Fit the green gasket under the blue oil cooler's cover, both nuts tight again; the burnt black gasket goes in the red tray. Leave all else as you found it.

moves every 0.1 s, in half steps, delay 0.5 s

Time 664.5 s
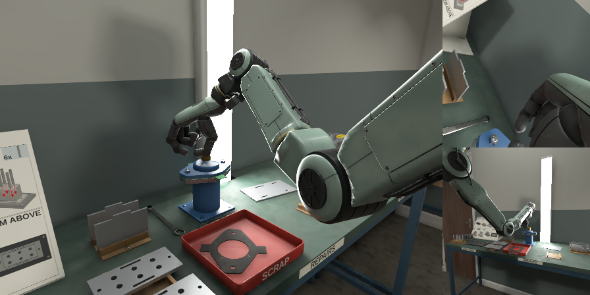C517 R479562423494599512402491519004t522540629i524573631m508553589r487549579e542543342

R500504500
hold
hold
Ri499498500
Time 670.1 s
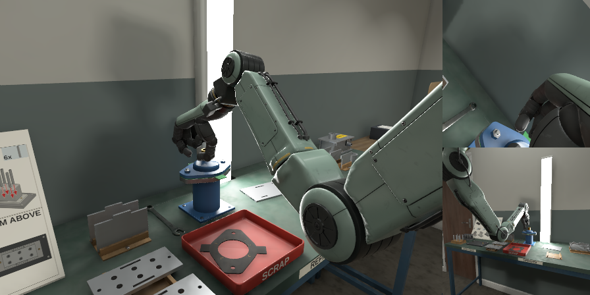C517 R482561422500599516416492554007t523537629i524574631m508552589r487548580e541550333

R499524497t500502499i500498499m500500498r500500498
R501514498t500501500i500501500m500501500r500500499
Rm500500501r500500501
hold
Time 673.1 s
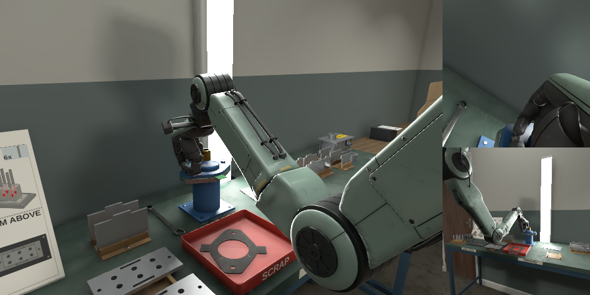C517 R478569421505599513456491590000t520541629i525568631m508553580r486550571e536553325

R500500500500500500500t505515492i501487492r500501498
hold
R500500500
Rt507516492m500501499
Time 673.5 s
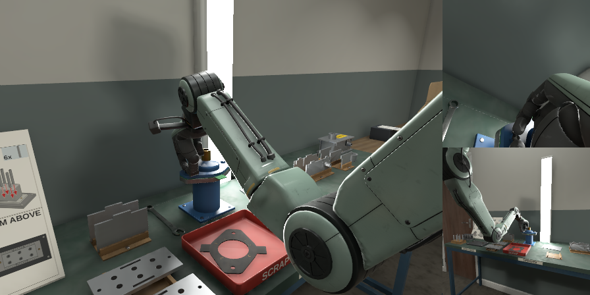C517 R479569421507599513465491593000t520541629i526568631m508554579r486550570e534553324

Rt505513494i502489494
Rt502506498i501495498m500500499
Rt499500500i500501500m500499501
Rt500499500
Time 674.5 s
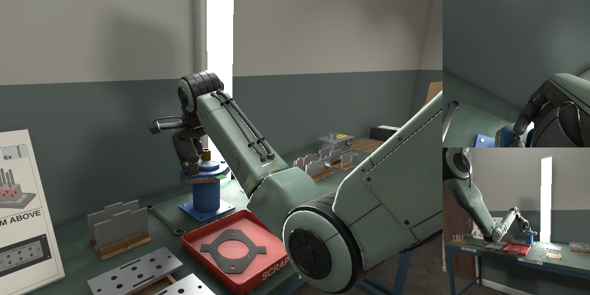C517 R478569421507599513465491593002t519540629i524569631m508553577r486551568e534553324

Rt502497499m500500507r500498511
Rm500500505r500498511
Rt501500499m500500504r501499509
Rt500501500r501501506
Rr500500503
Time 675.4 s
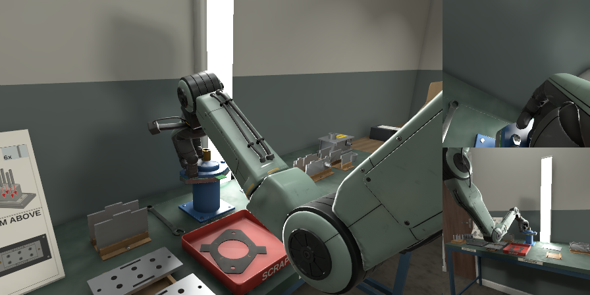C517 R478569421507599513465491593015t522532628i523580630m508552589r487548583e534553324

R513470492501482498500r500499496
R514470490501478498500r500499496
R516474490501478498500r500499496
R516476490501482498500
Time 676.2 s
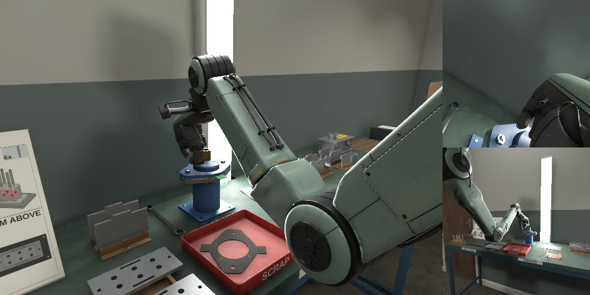C517 R482559419507599514449491585014t522533629i523580630m508552589r487548581e536552327

R500500500
hold
R500498500t500499500i500501500
R501486498t500495500i499505500
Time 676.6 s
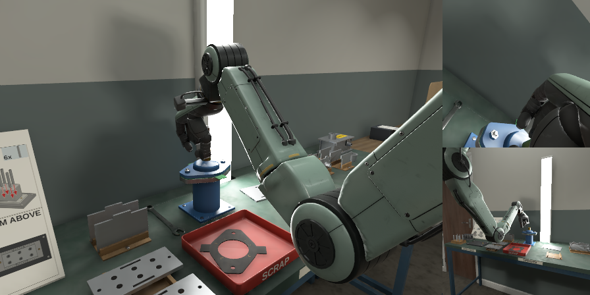C517 R484556418506599516442491581014t522533629i523580630m508552589r487548580e538552327

R501468496499502502500t500491502i499508500
R505456472496506505500t499490502i498510502
R509452444493510508500t496490508i498510508
R511456432492512512500t497492508i498505507
R510464434490514512500i498504506
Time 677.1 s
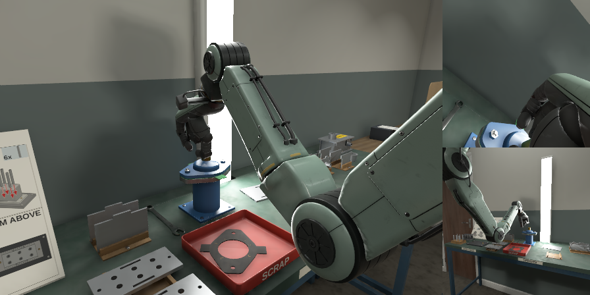C517 R484554417506599515442491581018t522530629i523583630m508552589r487548580e537552328

R508476448491510508500i499502503
R504486466494506505500
R502494482495504503500
Rt501500500
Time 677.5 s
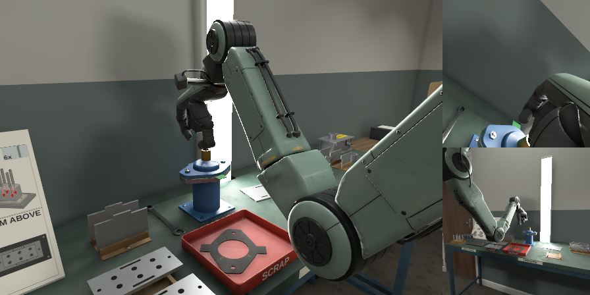C517 R485544405499599511449490586036t519518637i520593638m508552589r487548580e537552327

hold
hold
hold
hold
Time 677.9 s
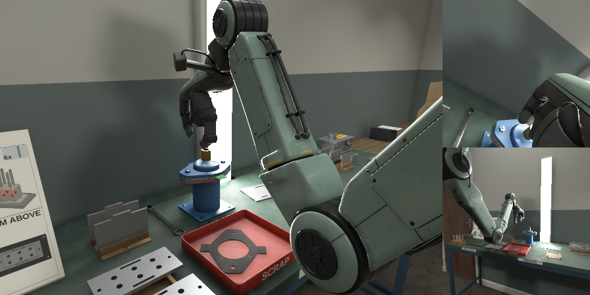C517 R486541399496600508454491588038t519517638i520596640m508552589r487548580e536553325

hold
hold
hold
hold
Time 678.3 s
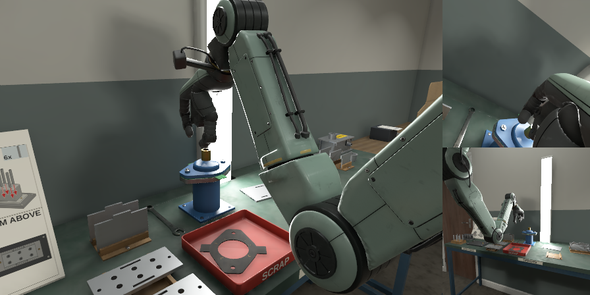C517 R486541399496600507453492588038t520517638i520596640m508552589r487548580e536553325

hold
hold
hold
hold
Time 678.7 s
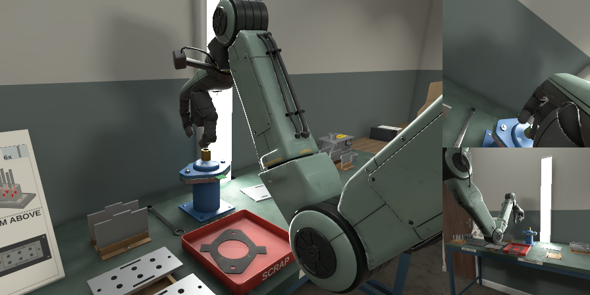C517 R486541399496600507453492588038t520517638i520596640m508552589r487548580e536553325

done
